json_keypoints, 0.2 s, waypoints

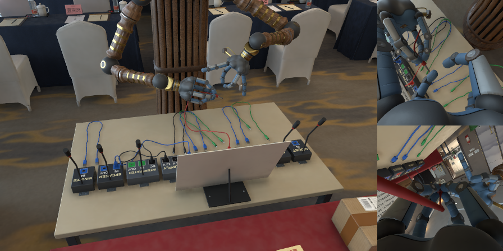R 517 67 196, 30 93 -21, -14 26 95, 9, tips 0 -15 178, 15 0 178, 1 14 177, -13 -1 177. L 465 136 218, 1 -58 -82, -100 -1 0, 25, tips 0 22 163, 146 0 158, 0 -22 162, -145 0 157. Base. Camera 1771 -309 965, -79 15 -60, 19 98 0
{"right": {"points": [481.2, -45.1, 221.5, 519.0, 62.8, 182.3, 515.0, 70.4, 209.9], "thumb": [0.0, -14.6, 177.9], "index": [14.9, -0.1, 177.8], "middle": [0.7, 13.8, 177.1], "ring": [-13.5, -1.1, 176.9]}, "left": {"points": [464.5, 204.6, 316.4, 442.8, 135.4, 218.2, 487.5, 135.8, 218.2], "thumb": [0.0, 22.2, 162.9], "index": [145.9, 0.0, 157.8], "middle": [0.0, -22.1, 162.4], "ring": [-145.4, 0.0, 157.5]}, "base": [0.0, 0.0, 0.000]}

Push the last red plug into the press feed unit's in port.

{"right": {"points": [481.2, -46.0, 221.3, 518.4, 63.1, 186.6, 515.6, 68.3, 205.7], "thumb": [0.0, 3.8, 166.4], "index": [-7.2, -1.0, 163.7], "middle": [-5.3, -12.3, 159.0], "ring": [10.5, 3.8, 160.9]}, "left": {"points": [464.5, 203.5, 316.6, 442.8, 134.5, 218.3, 487.4, 134.9, 218.3], "thumb": [0.0, 22.4, 162.2], "index": [145.8, 0.0, 157.9], "middle": [0.4, -21.9, 162.0], "ring": [-145.7, 0.0, 157.2]}, "base": [0.0, 37.3, 0.000]}
